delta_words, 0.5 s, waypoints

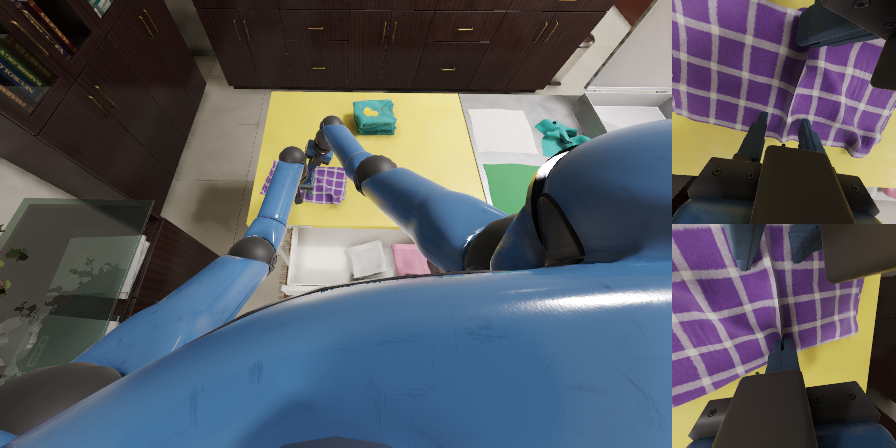R -103 793 607, -39 92 2, -91 -39 9, 2. L -125 792 496, 1 99 14, 99 1 -12, 45. Base. Camera 1637, 0 91 42, 100 0 0

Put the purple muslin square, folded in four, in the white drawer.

R right 0 tipaway 0 open 2 L right 1 down 9 away 2 tipnear 5 B500500500
